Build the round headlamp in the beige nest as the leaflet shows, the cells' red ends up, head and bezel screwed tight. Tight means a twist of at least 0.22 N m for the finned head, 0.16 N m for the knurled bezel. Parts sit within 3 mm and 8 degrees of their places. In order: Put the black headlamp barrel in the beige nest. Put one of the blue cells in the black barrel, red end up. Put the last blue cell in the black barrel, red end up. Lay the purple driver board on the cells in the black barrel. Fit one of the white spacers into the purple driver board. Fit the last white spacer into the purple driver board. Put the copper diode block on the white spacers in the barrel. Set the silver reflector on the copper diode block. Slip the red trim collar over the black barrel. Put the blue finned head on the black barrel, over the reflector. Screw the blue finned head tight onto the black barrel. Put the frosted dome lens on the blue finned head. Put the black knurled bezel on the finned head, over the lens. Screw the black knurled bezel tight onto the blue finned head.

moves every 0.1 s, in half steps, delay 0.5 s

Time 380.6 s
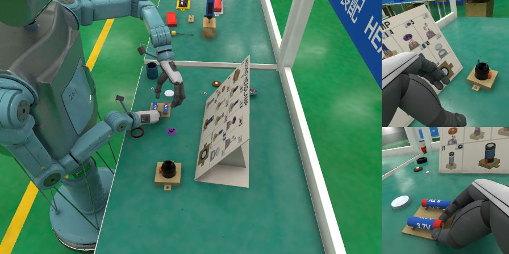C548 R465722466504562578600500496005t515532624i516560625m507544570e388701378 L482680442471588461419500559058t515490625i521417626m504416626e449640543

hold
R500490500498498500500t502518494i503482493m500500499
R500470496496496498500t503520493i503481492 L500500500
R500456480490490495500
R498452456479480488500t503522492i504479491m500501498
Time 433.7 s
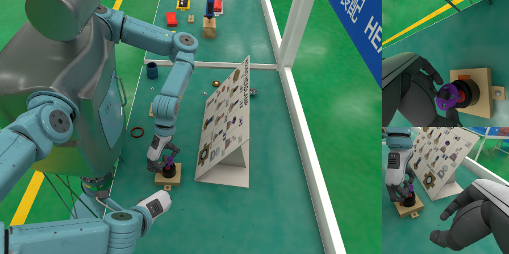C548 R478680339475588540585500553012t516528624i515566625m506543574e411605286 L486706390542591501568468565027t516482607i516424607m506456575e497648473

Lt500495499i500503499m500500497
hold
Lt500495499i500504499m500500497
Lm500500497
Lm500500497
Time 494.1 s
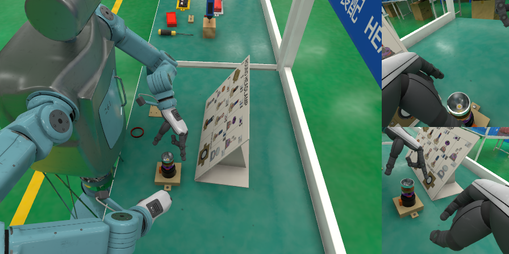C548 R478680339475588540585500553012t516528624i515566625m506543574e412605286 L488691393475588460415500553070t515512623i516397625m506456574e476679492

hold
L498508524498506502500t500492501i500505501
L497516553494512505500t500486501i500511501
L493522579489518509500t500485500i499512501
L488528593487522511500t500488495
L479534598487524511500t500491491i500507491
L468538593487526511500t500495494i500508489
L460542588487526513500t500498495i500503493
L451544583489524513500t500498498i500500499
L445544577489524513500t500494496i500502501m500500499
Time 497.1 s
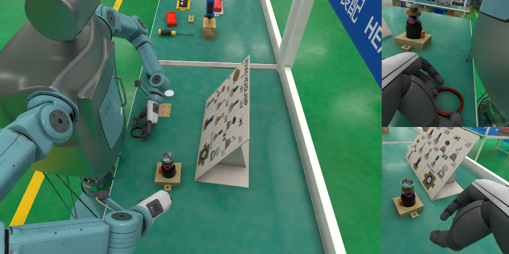C548 R478680339475588540585500553012t516528624i515566625m506543574e412605286 L450724441434566465453500588038t516490614i515417614m506456574e442667539

Li501504495
Lt500497498i500504499
L500500500t500496499i500505500
Lt500498499i500501499
Lt500495499i500505498m500500498
Lt500491498i501508497m500500497
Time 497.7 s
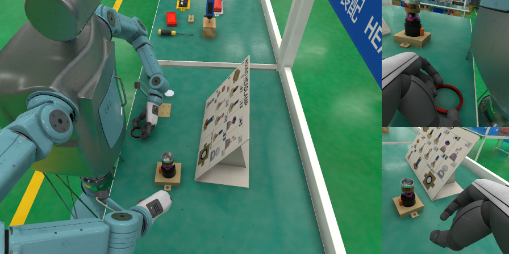C548 R478680339475588541585500553012t516528624i515566625m506543574e412605286 L450725441434566465453500588031t516485608i516422608m506456574e442668539

Lt500491498i501510497
Lm500500497
Lt501490497m500500497
Lm500500497
Lm500500497
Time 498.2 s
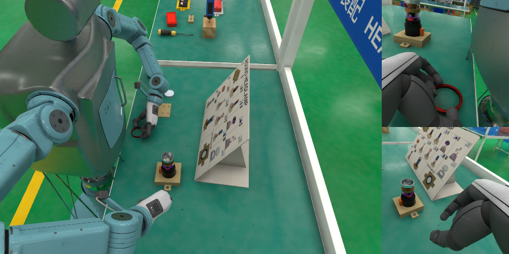C548 R478680339475588540585500553012t516528624i515566625m506543574e412605286 L450725441434566465453500588030t516484607i516422608m506456573e442668539

hold
Lt499491497i502511497m500500497
L500498500
L500490500m500500497
L500478500
L500466500e511480511
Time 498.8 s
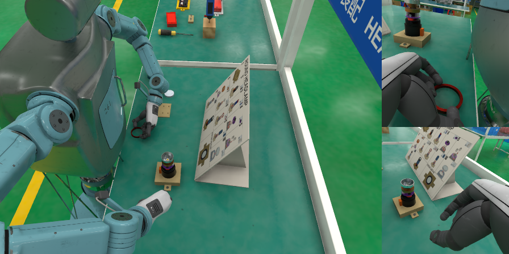C548 R478680339475588540585500553012t516528624i515566625m506543574e412605286 L450725441434566465453500588029t517483607i516421608m506456568e442668539

L500468500m500499498e511482509
hold
hold
L500500500
hold
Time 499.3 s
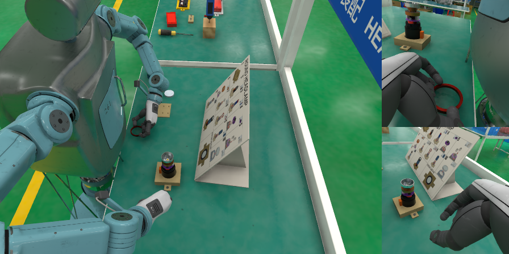C548 R478680339475588541585500553012t516528624i515566625m506543574e412605286 L450722441434566465453500588029t517483607i516421608m506456564e442667539

hold
R500502500
Re504500496 L500502500e497496494
R500502500e505498493 Le495490490
Re507494491 Le493486489
Re509494493 Lt498491497e493484487
Re509492493 Le493482485
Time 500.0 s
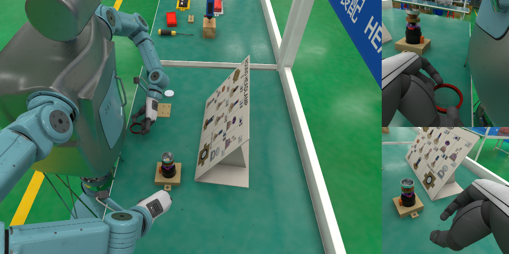C548 R478680339475588540585500553012t516528624i515566625m506543574e411605286 L450719441434566465453500588030t517483607i516421608m506455562e443665541

Re509492493 Le493480485
Re507492493 Le492480483
Re506492495 Le495480484
R500500500e506494497 L500500500e495482484
Re504494498 Le495486486
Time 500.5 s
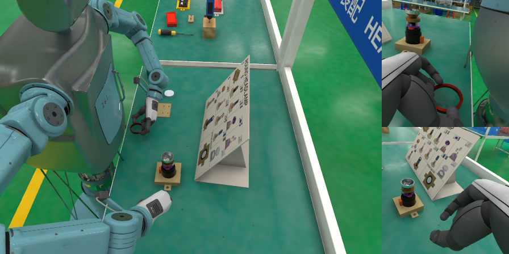C548 R478680339475588541585500553012t516528624i515566625m506543574e413604284 L450719441434566465453500588029t517483607i516421608m506455562e442662539

R500498500e502494498 L500498500e497488490
Re502496500 Le499492494
hold
hold
L502496498
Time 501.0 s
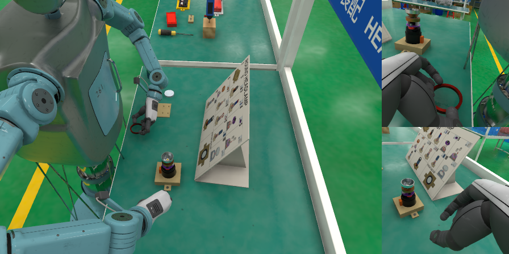C548 R478680339475588541585500553012t516528624i515566625m506543574e414603283 L450719440434566465453500588029t516483607i516421608m506455562e440657535

L511482487500494500500
L520466472500484500500
L530448457500476500500
L537436446500472500500
L541432440500468500500
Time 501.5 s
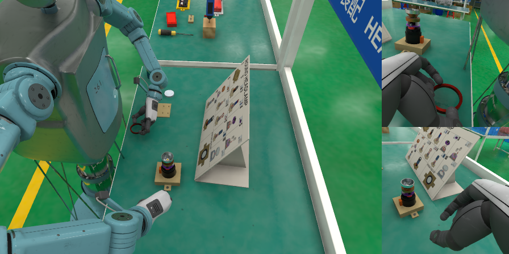C548 R478681339475588541585500553012t516528624i515566625m506543574e415602283 L450719441434566465453500588029t516483607i516421608m506455562e439655533

L543432438500468500500
L544436434498466500500
L546442432500466500500
L548454427500466500500
L553464425500464500500
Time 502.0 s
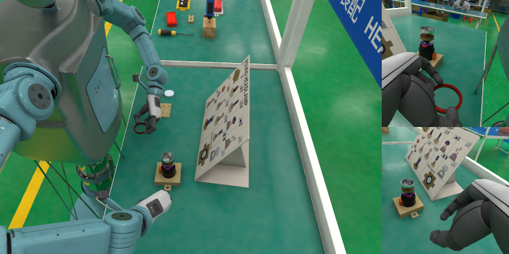C548 R478680339475588540585500553012t516528624i515566625m506543574e415602283 L457707430441566454438500579029t516483607i516421608m506455562e442654534

L555478423500464500500
L555490423500466500500
L550500427500470500500
L544506434500474500500
L532516453500480500500
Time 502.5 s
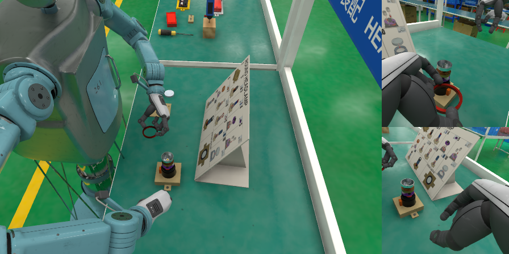C548 R478680339475588540585500553012t516528624i515566625m506543574e415602283 L468693414455566440420500560029t516483607i516421608m506455562e443662525

L519522470502488500500
R500500500 L507518487
L502506496500498498500
hold
hold
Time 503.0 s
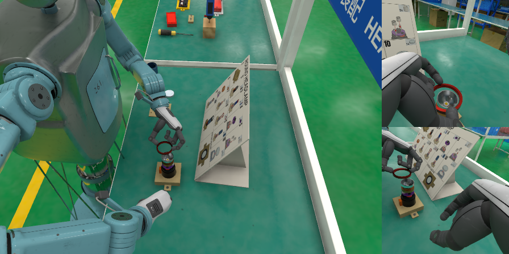C548 R478680339475588540585500553012t516528624i515566625m506543574e415602283 L484691392475566429406500533029t516483607i516421608m506455562e441676501

hold
L498510498502500500500
L496520498504500500500
L496530498
L498534500
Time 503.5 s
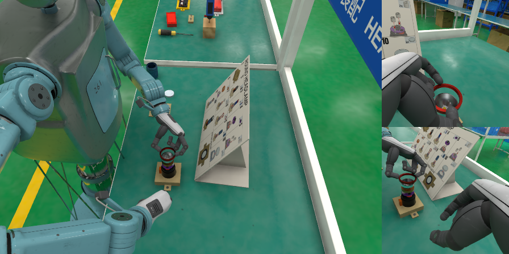C548 R478680339475588540585500553012t516528624i515566625m506543574e415602283 L485694390478566428404500529029t516483607i516421608m506455562e439678495

L500540500
L500542500
L500540500
L500534500
L500526500
L500520500
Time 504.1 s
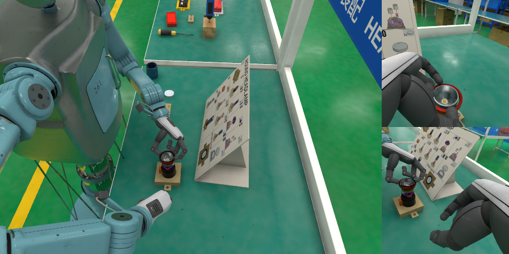C548 R478680339475588541585500553012t516528624i515566625m506543574e415602283 L485699390478567430404500529029t516483607i516421608m506455562e437678495

L500520500
L500518500
hold
L500504500
hold
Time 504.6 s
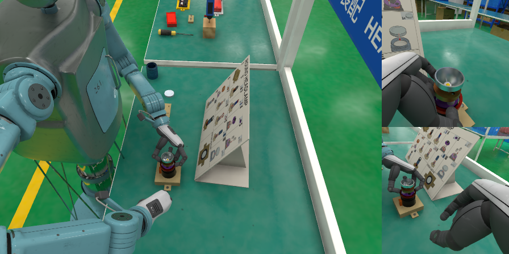C548 R478680339475588540585500553012t516528624i515566625m506543574e415602283 L485709390478568430404500529029t516483607i516421608m506455562e436679494

hold
hold
Lt500496499i501506499
Lt501500500i500501500
Lt500501500i500499501
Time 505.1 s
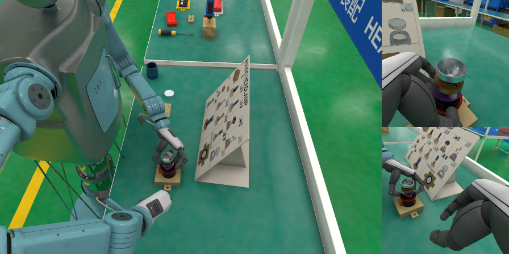C548 R478680339475588540585500553012t516528624i515566625m506543574e415602283 L485712390478568430404500529029t516483607i516421608m506455562e435679494

Lt500502500i499498503
Lt499503502i499497505
Lt499504503i500496505
Lt499506508i500496507m500501505
L500498502t500505506i500498503
L503492512t500503504m500501510
L508484523m500500508
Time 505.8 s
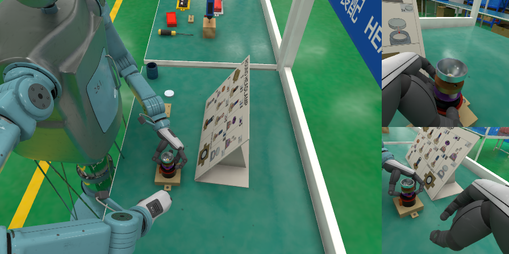C548 R478680339475588540585500553012t516528624i515566625m506543574e415602283 L485712390478568430404500529031t516484607i516420609m506455562e435679494

L511468535m500500507
L514452541m500500503
L514448541m500500501
L511456533
L506474520
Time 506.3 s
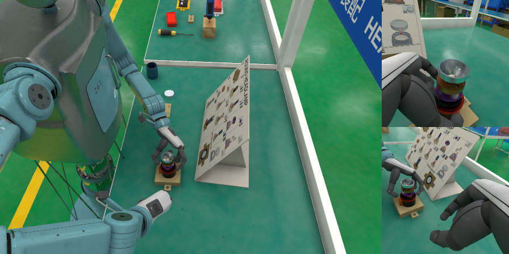C548 R478680339475588541585500553012t516528624i515566625m506543574e415602283 L485711391478568430404500529039t515491615i516416616m506457570e435679495

hold
hold
Li499500500
hold
Li500499501
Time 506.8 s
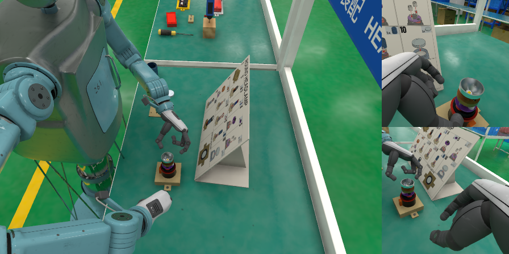C548 R478680339475588541585500553012t516528624i515566625m506543574e415602283 L488700401478568430404500529039t515491615i516416616m506457574e438675504

Lt501504505i501494506m500499512
Lt502511508i504486509m499489532
Lt500517508i505485508m499460548
Lt496516504i508486503m501440539
Lt500510501m501454520
Lt500505499m501473502
Li501499500m501488499
hold
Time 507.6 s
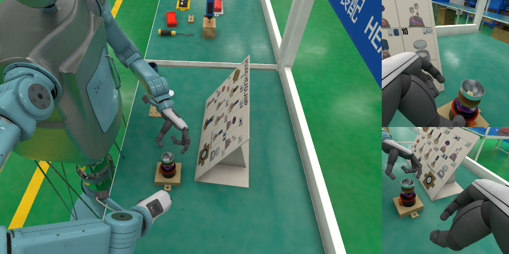C548 R478680339475588540585500553012t516528624i515566625m506543574e415602283 L488700401478568430404500529048t516495619i516409622m506456587e439675505

Lm500496500
Lt500501500
hold
hold
hold
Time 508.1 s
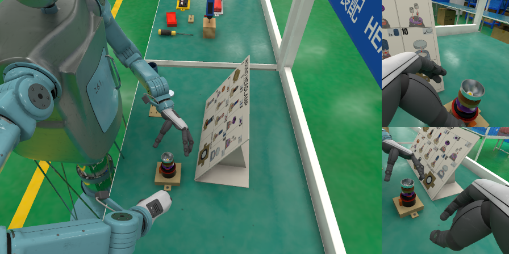C548 R478680339475588540585500553012t516528624i515566625m506543574e415602283 L488700401478568430404500529096t515511623i524395624m506398625e439675505

L499500528504498500500t500495502i500506501m500505500
L495498559510494499500t500489502i500511501m500511500e488482547
L492498587514492497500t500489501i500511500m500512500
L491498601516490497500t500494500m500510500
L492500609518488496500t500497500i500499499m500505500
L492498609520488498500t500496500i500501500m500503500
L490498609520488498500t500493501i500503500m500503500
